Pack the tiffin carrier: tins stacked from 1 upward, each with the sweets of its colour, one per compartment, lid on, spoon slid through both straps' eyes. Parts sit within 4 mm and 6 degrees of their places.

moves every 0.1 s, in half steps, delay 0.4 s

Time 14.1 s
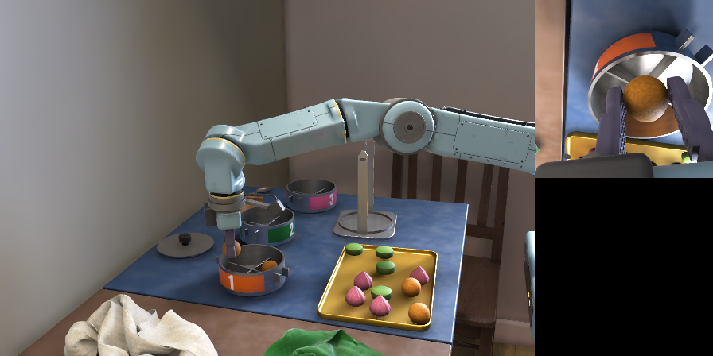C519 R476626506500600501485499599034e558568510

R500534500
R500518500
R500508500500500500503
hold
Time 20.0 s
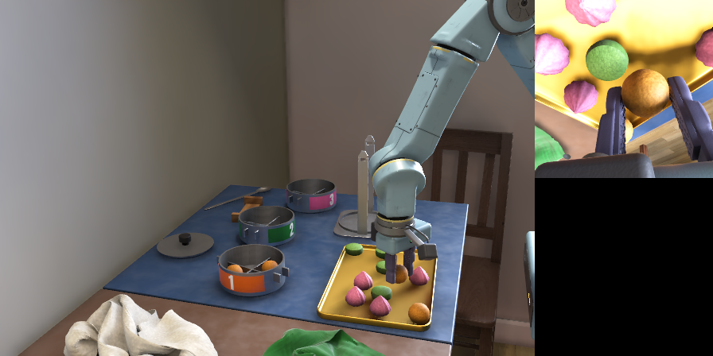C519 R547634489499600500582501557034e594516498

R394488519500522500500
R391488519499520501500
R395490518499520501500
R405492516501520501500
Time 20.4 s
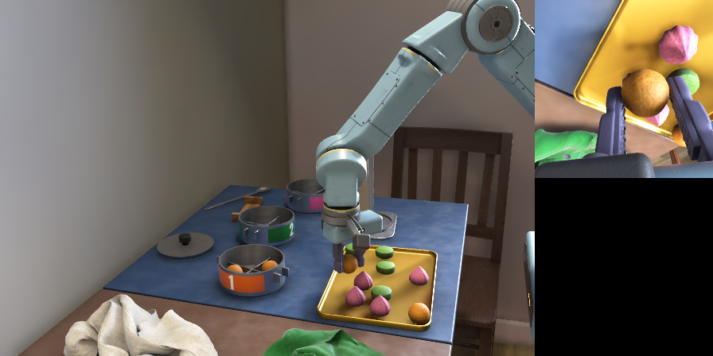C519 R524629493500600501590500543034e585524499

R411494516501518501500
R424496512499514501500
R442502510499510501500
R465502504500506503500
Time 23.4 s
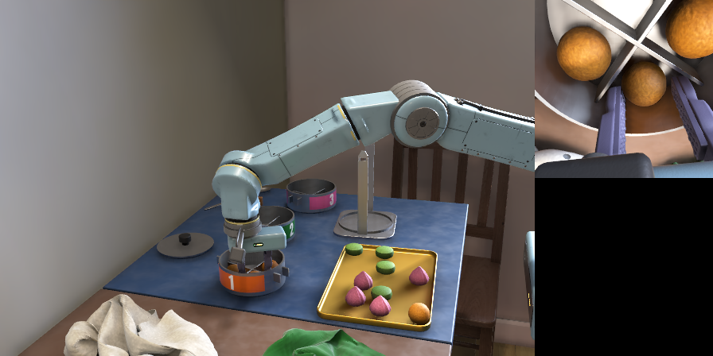C519 R483636501500600500599500515037e561561501

R589496464500518500500e552420478
R599500460500520500500
R603502456501518499500
R602502457500518497500
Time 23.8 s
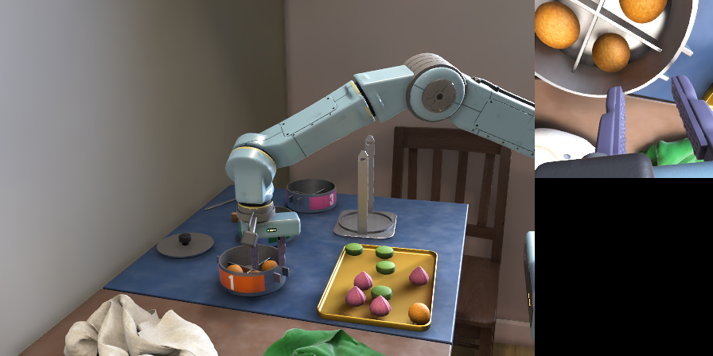C519 R490629498499600500599501511037e566549499

R600504458499520499500
R603504458500520500500
R600506458501518499500
R599508460501518499500
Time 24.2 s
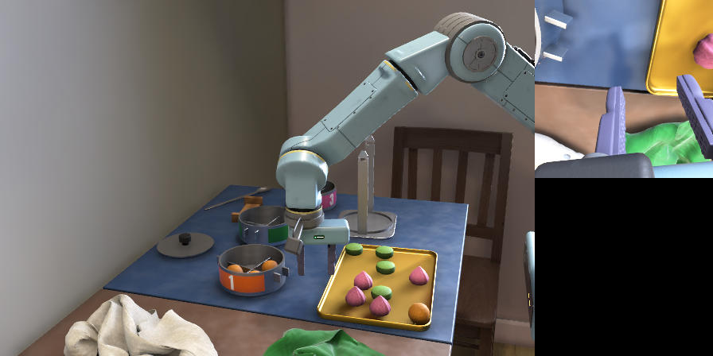C519 R513629488499600500600501496041e578532492

R600510458499520499500
R585510466499516499500
R561510476501512499500
R535508484501508499500
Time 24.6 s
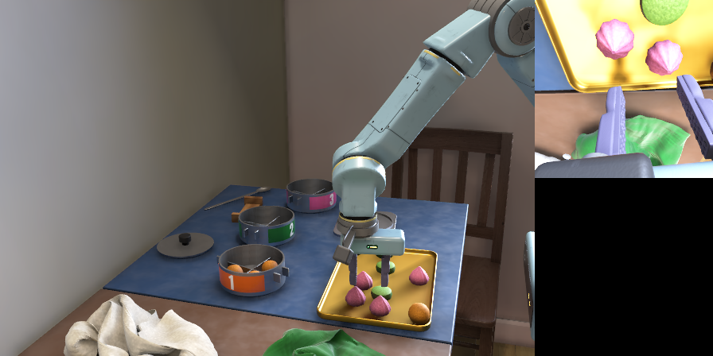C519 R535630479499600500598501481041e591522485

R516506493
hold
hold
hold
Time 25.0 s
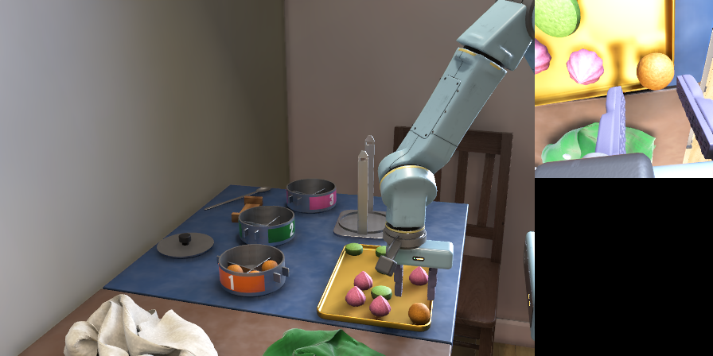C519 R551632472499600500596501471041e600516480

R500510500
R500524500
R500532500
R500534500
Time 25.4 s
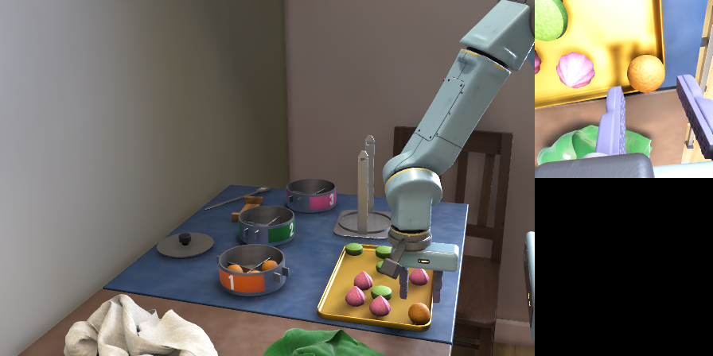C519 R553633471500600500595501469041e601516479

R503526500
R504516499
R504508499
hold
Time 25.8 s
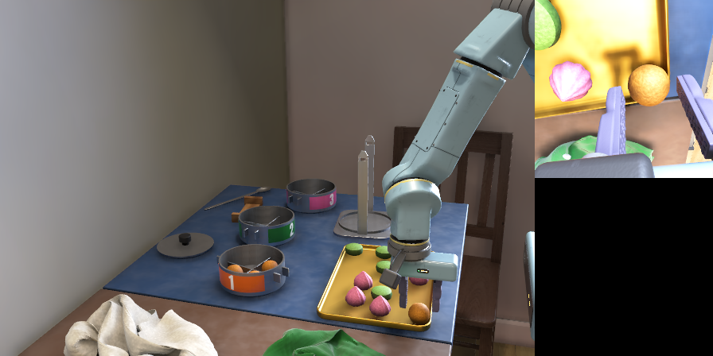C519 R552637471500600500595501469041e598519478

hold
R500498500500500500492
hold
R500500500
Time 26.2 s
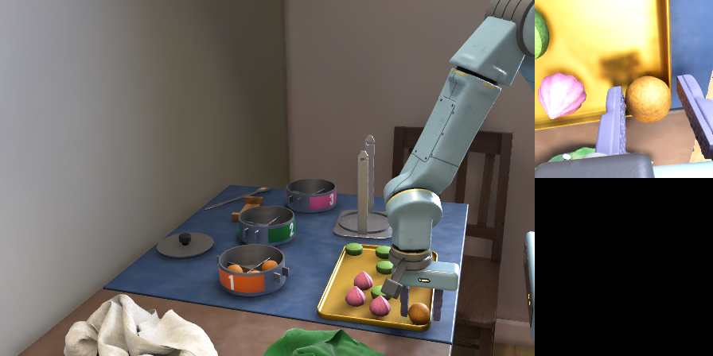C519 R553641471500600500595501469041e596521477

hold
hold
hold
R500480500
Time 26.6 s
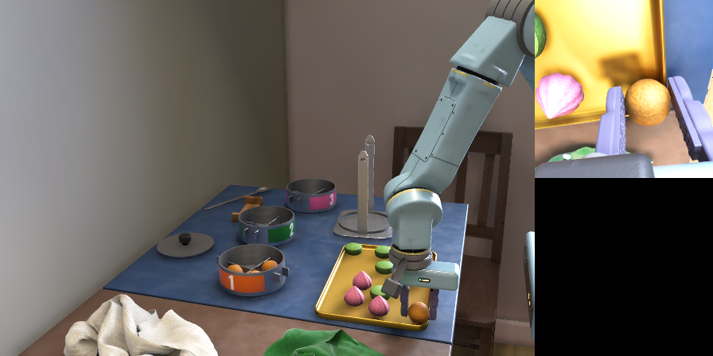C519 R553641471500600500595501469034e596521477

R497462503500498500500
R476452516500494500500
R449454531500490500500
R432466546500486500500
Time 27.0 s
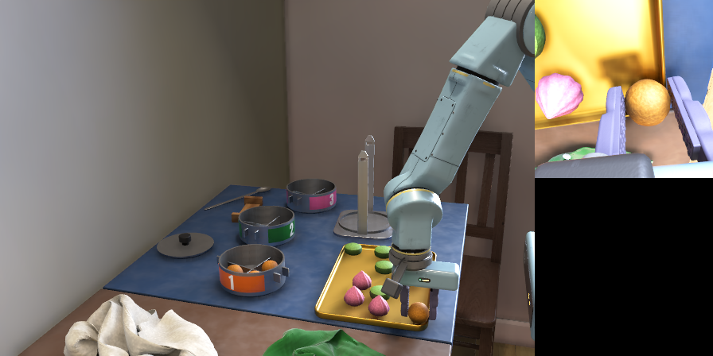C519 R553641471500600500595500469034e596521477

R421474554500484500500
R415484557500486500500e456518544
R418488554500486500500
R417490556500486500500
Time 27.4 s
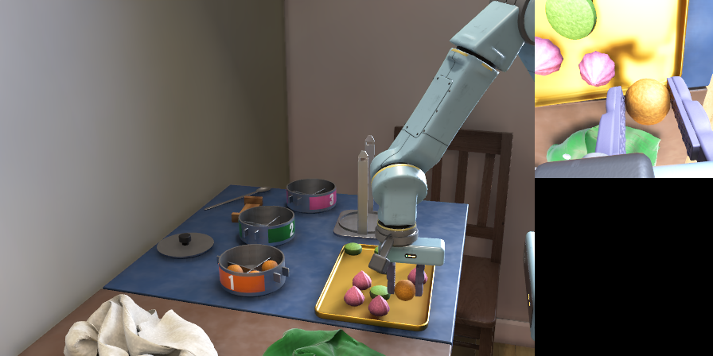C519 R546631476500600500597501475034e599517481

R418492554500486500500
R417492556499484501500
R417494556499484501500
R417496556501486501500
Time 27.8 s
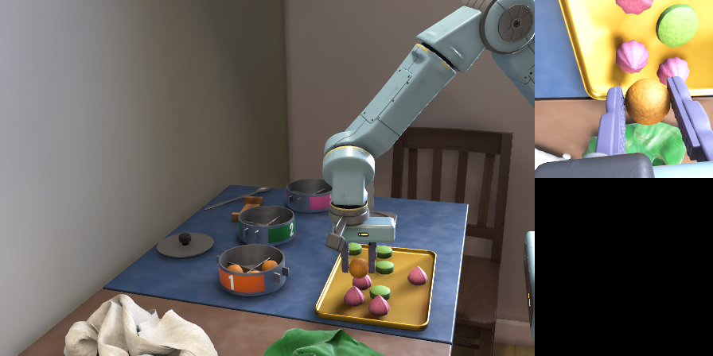C519 R528627489500600501599500486034e590521490

R415498557501486501500
R415498557500486500500
R417500556500486500500
R423502550500486503500
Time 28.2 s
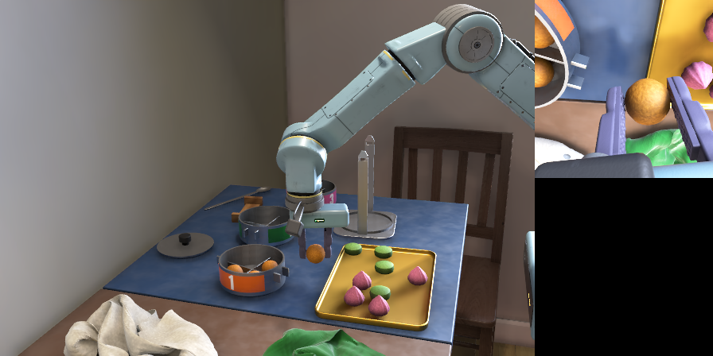C519 R509625501500600500600500498034e580529498

R430504546500486503500
R442506539500490500500
R461508526500494500500
R479504513
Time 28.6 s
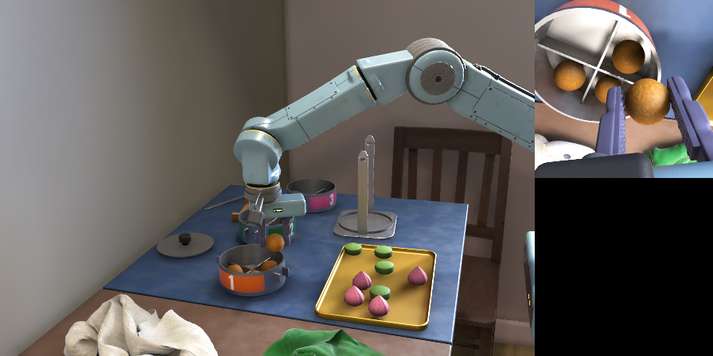C519 R491625514500600501600500508034e568543506

R493500504
hold
hold
R500510500500498500500
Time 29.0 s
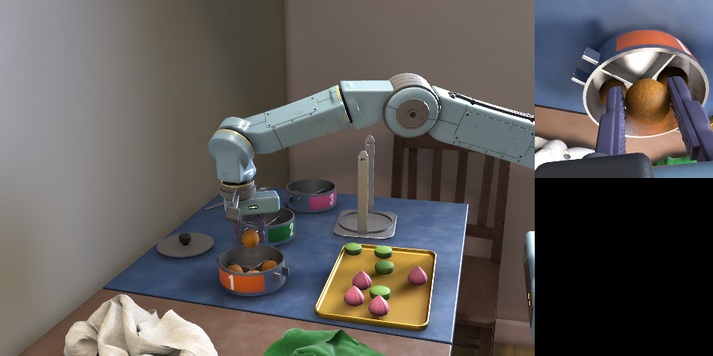C519 R481626521500600501599500515034e561559512

R500522500
R500542500
R500556500
R499552499
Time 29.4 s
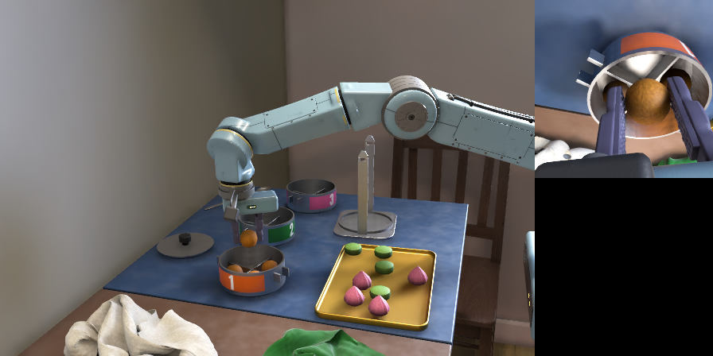C519 R480626521500600501599500515034e560560513

R500534500
R500520500
R500508500500500500503
R500502500
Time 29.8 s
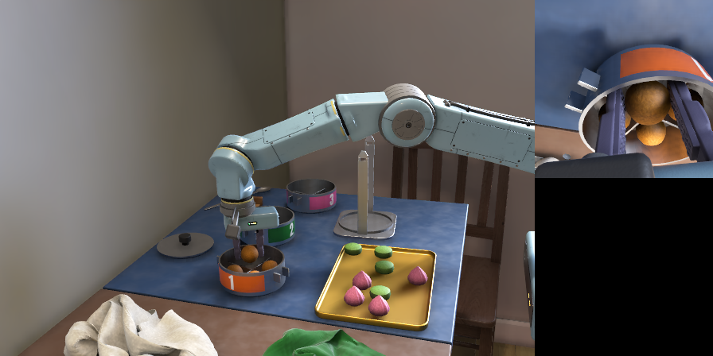C519 R480636521500600501599500516034e559564513

hold
hold
hold
hold
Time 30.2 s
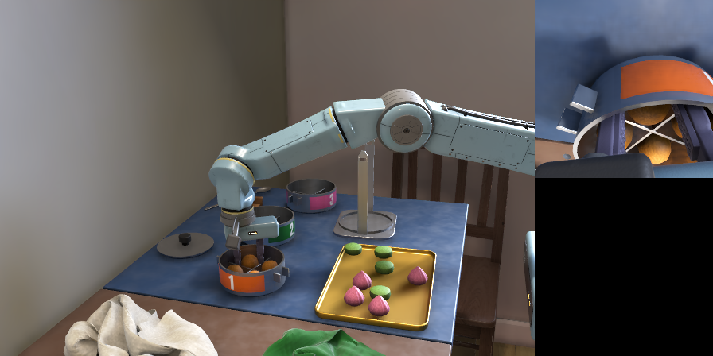C519 R480640521500600501599500516036e558566513

hold
R500488500
R500472500
R497454500
R500444500500496500500
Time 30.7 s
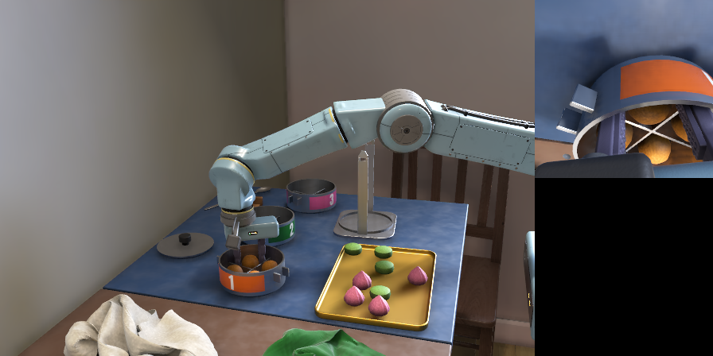C519 R480640521500600501599500516037e558566513

R507456501500484500500
R516474501500472500478
R520490503500466500500
R523492503500464500500
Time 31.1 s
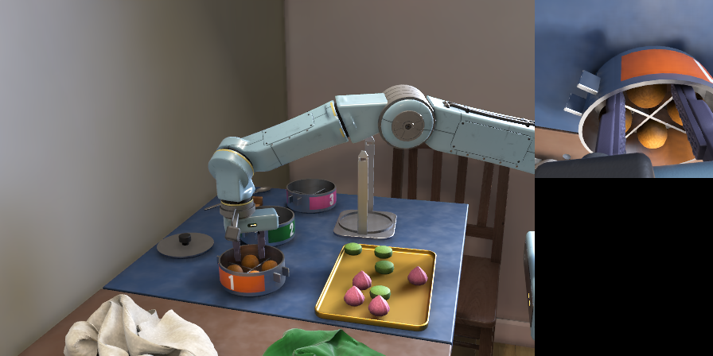C519 R480634521500600501599500516037e559564513

R524494504500464500500
R524498504500464500500
R527498504500466500500
R527498504500466500500
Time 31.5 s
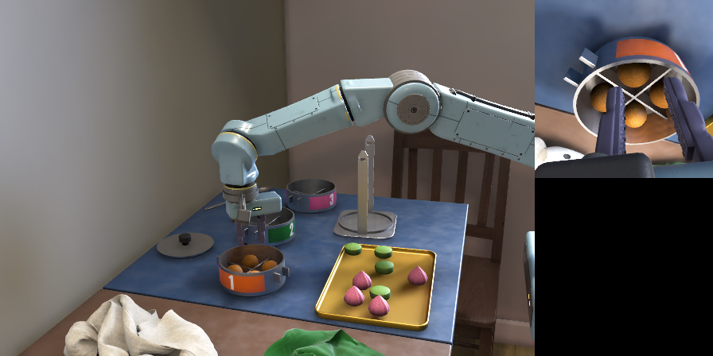C519 R483628521500600501594500534026e562557514

R524500504500466500500
R523504503500464500500
R520508503500468500500
R516510501500474500500
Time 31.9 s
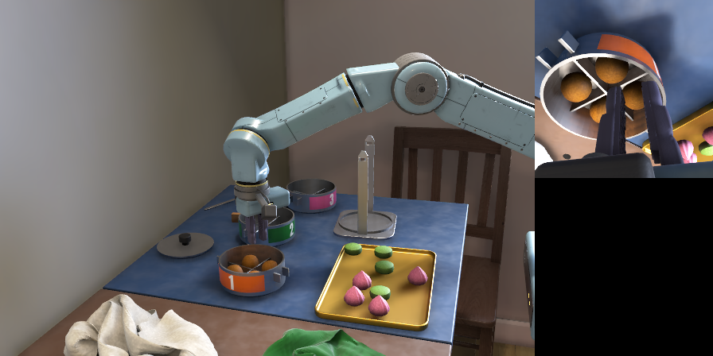C519 R488627522499600501581500558015e565549515

R507506501500484500500
hold
hold
hold
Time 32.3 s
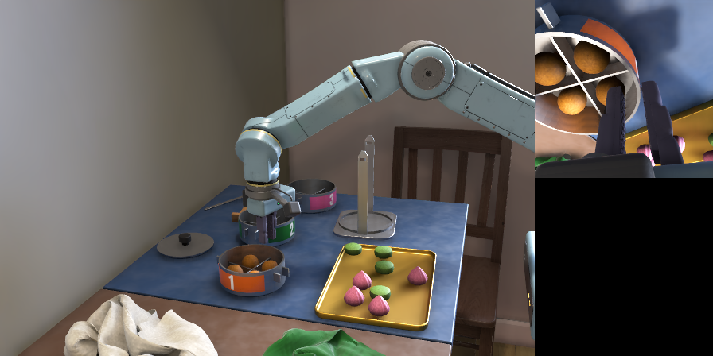C519 R493628523499600500564500577015e568544518

R500520500
R501536501
R503538503
R504526504500502500500
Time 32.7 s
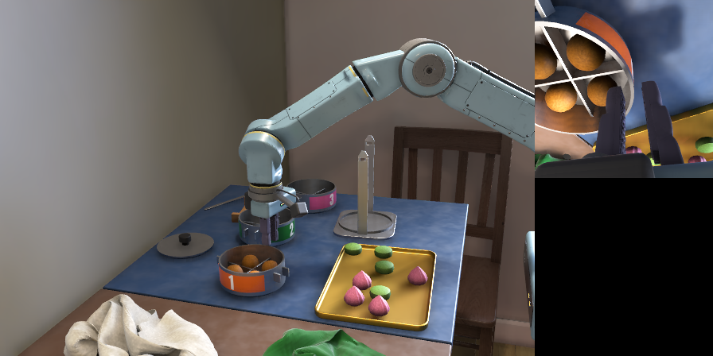C519 R494629523499600500558500582015e568543519

R504516504
R501506504
hold
hold
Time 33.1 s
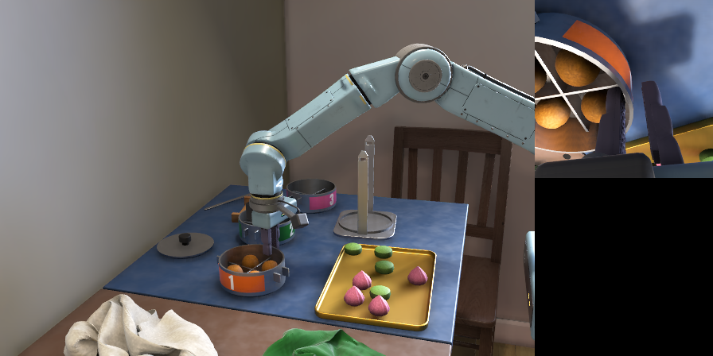C519 R495635523499600500558500581015e567546519

R500500500500500500485
hold
hold
hold
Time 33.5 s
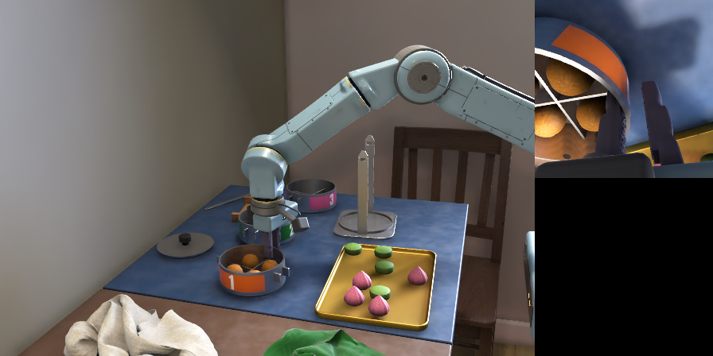C519 R495636524499600500559500581015e567547519

hold
hold
R500498500
R500492500
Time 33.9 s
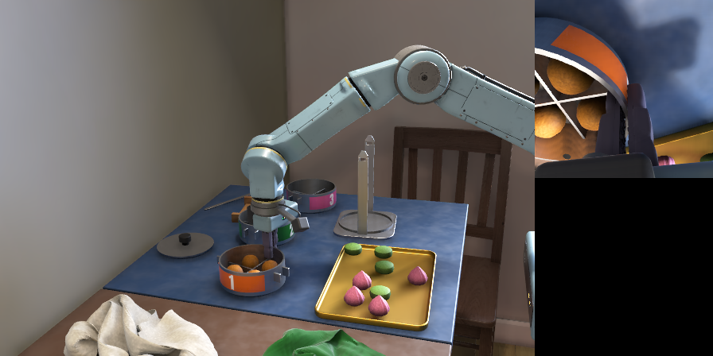C519 R495636524499600501559500581003e567547519

R500484500
R503480503500504500500
R507482507500508500500
R511484508499508501500
R510484510499508501500
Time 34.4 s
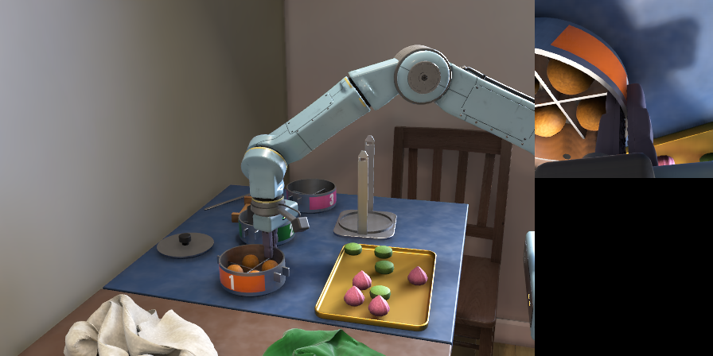C519 R495636524500600501559500581003e567546519

R510484510499508501500
R510486510497508500500
R511486511497508500500
R509488511500508500500
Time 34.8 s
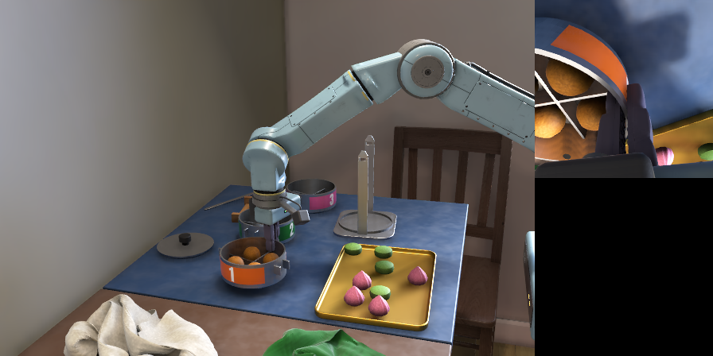C519 R497632525500600501562499578003e568543519

R510486510500508500500
R510486510499508501500
R509488511499510501500
R509488511500510500500
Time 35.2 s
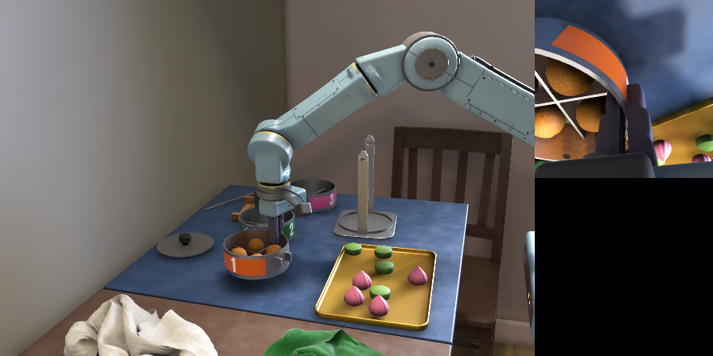C519 R499630528500600500567500574003e570540520

R509486511500508500500
R509486511499508501500
R509488511499508501500
R509488511499508501500
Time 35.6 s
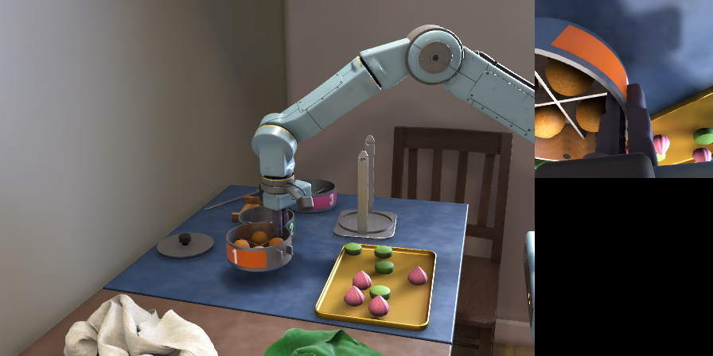C519 R501627530500600500571500570003e572538521

R509486511499508501500
R509488511500508500500
R510488510500508500500
R509488508499506501500
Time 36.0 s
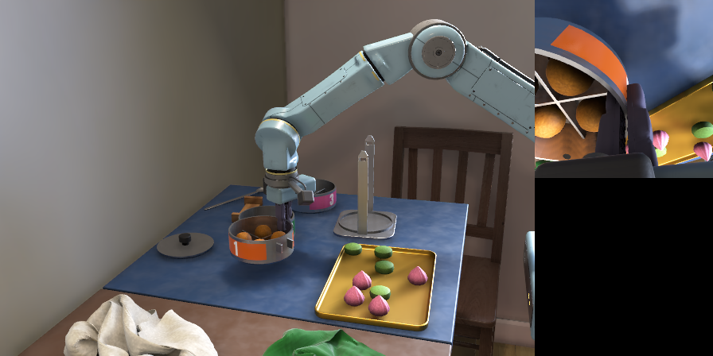C519 R503625533500600500576500565003e574535522

R509488511499508501500
R507488513500508500500e509492511
R509488511500508500500
R509488511499508501500
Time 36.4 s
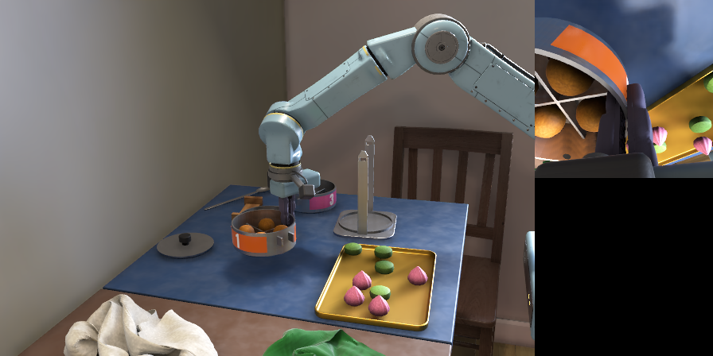C519 R505622535500600500580500560003e576533522

R509488511499508501500
R509488511499508501500
R509488511500506500500
R509488511501506501500
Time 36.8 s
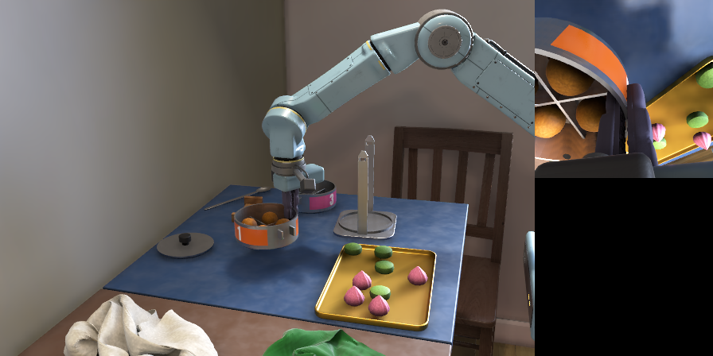C519 R507620537500600501583500556003e578531524

R507488510500508503500
R507488510499508501500
hold
R501498501
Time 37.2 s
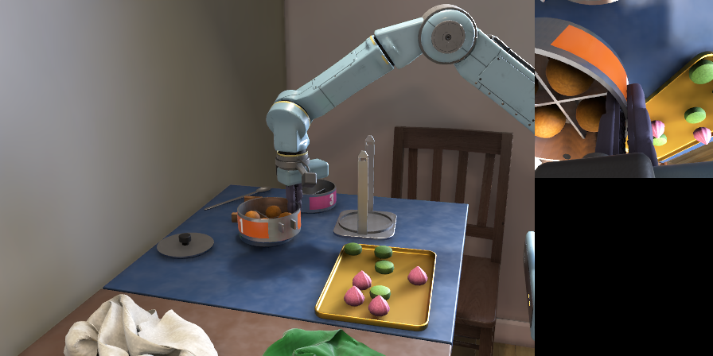C519 R509618540500600500587500550003e579529524

hold
hold
R503492506500504500500
R507488510501508501500
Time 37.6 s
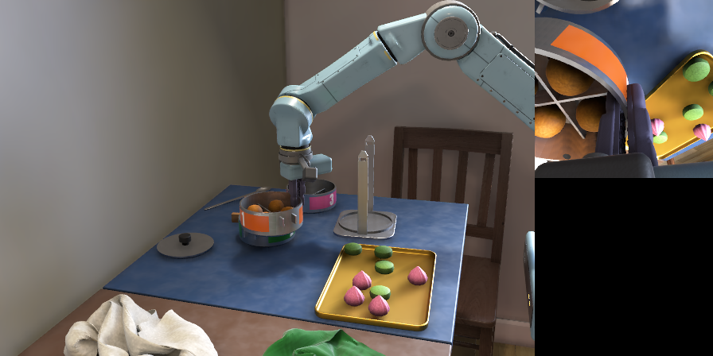C519 R510616542500600500589500546003e581528525

R509488511500508503500
R510488510499508501500
R509488511499508501500
R509488511500508500500
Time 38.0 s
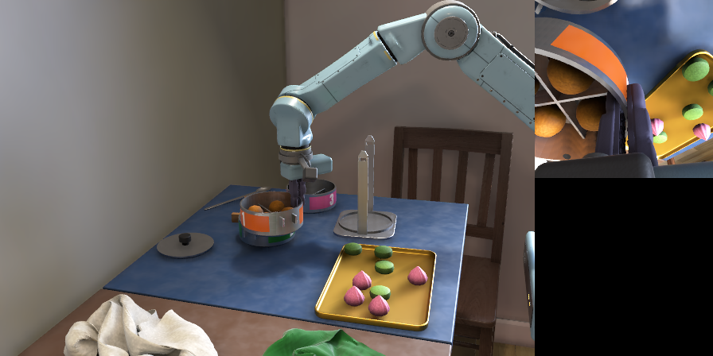C519 R511616542500600500589500545003e581528525

R509488511500508500500
R509490511499506501500
R509490511499506501500
R509488511500508500500
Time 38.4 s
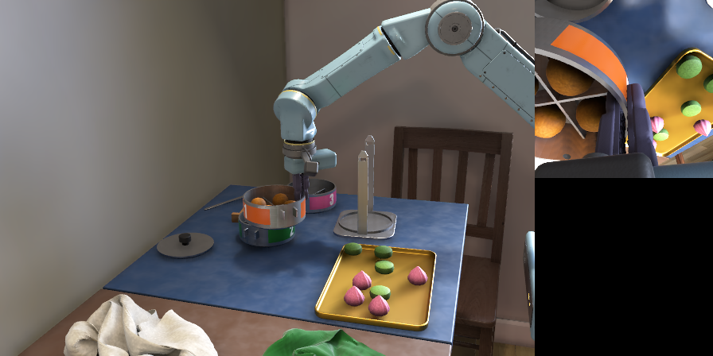C519 R513614545499600501592500539003e583526525

R509488508500508500500
R509488508500508503500
R509488511500508503500
R509488511499508501500
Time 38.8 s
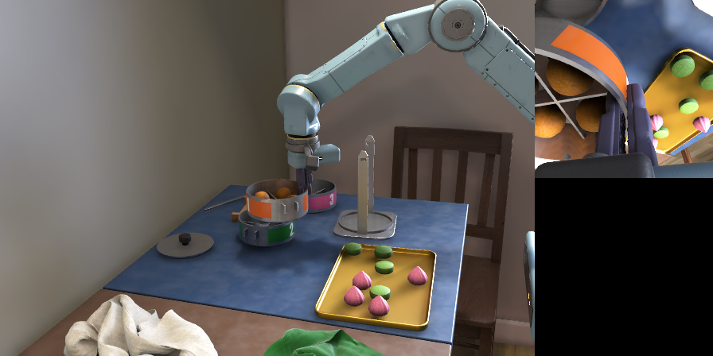C519 R514612547500600500594500535003e585524526

R509490511500508500500
R509490511500506500500
R510488510500506500500
R509488511499508501500
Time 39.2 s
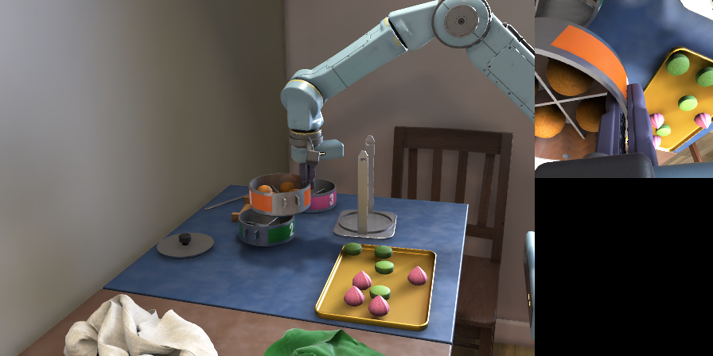C519 R517609549499600501596500528003e586522526

R509488508500508503500
R510490510501508501500
R510490510500508500500
R509488511499506501500
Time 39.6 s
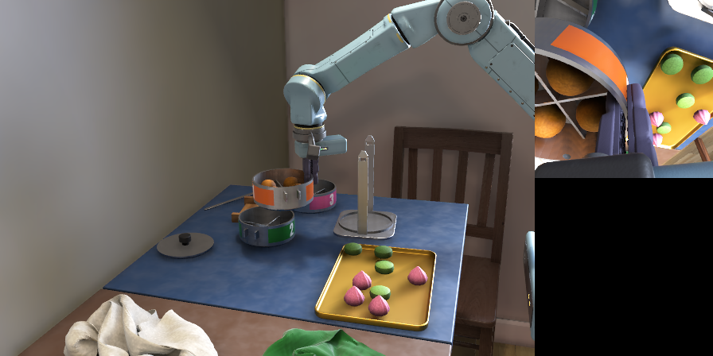C519 R519607552500600501597500523003e588521527

R509488511499506501500
R510488510501508501500
R509490508501508501500
R509488508499508501500
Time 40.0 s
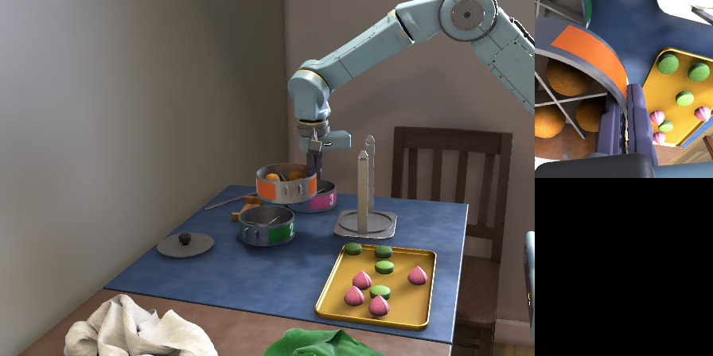C519 R521606554500600501598500517003e590520527

R509490511499508501500
R509490511500508500500
R510488510500508500500
R510488510500506503500
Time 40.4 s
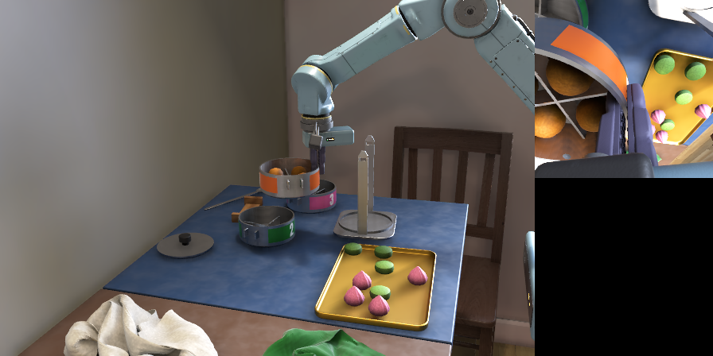C519 R523603556500600501599500511003e591518527

R510488510500506503500
R509488508500508500500
R510490510500508500500
R511490508500508503500
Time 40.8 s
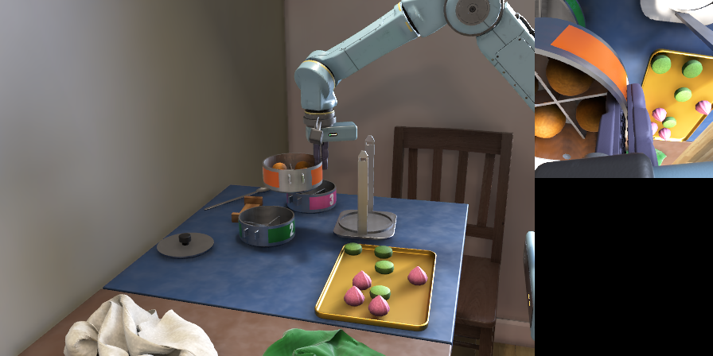C519 R525601559500600501600500505003e593517528

R511488508500508503500
R510488510500506500500
R510490510500506500500
R511490508500508500500
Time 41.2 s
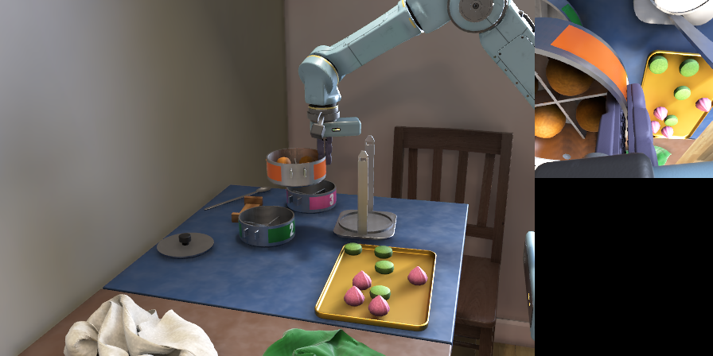C519 R527599561500600501600500499003e595516528

R510490507501508501500
R509490508500506503500
hold
R503496503500502500500
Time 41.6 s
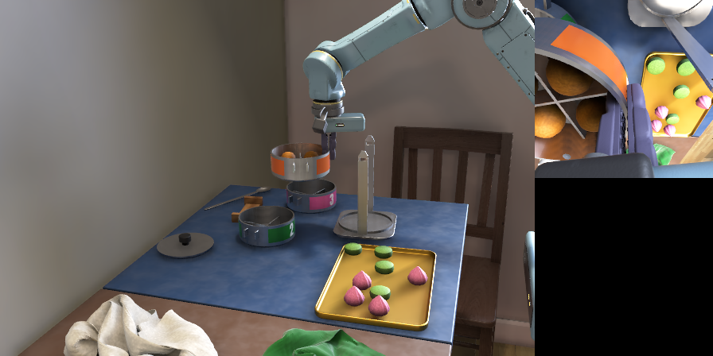C519 R530597563500600501600500494003e596514528

hold
hold
R504494504500502503500
R509490506500506503500
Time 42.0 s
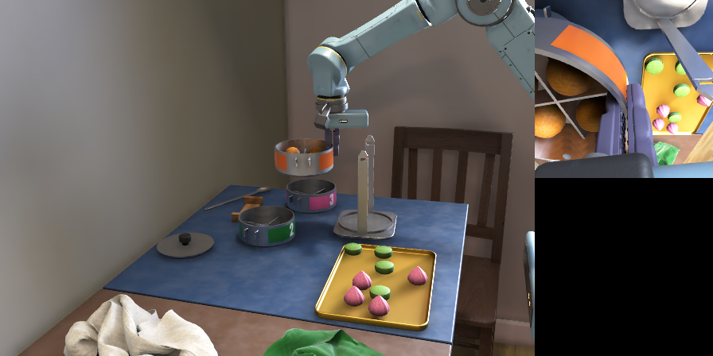C519 R532596564499600500599501489003e598513528

R511488508501508501500
R511488508500508500500
R513490507500508500500
R513490507499508501500
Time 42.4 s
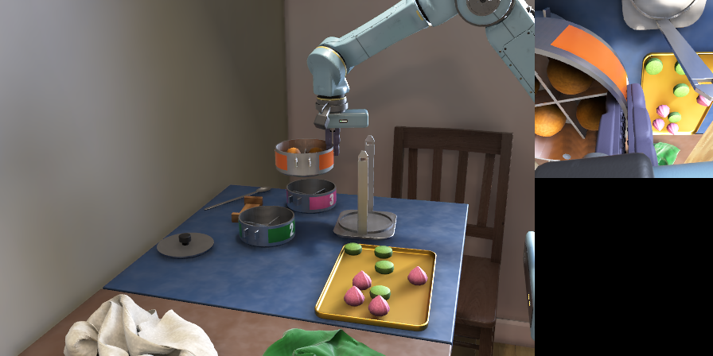C519 R532595564500600501599500488003e598513528

R510490507499506501500
R511490508501506501500
R513488507501506501500
R513488507501506501500
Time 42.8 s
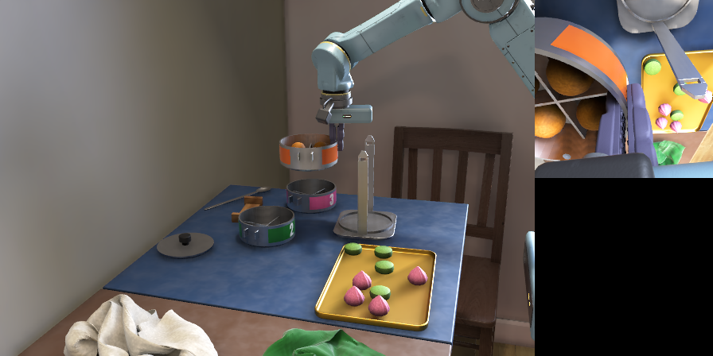C519 R535593566500600501598500482003e600512528

R513490510500506500500
R513490507500504500500
R513488507500504503500
R516488507
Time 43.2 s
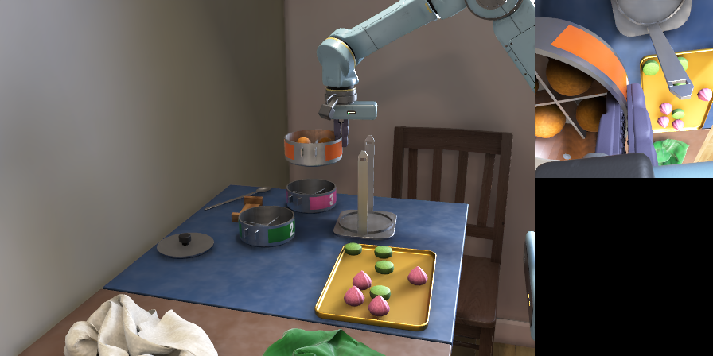C519 R537592568500600501598501478003e602510528

R517488508
R516488507
R516488507500500500500
R518488507
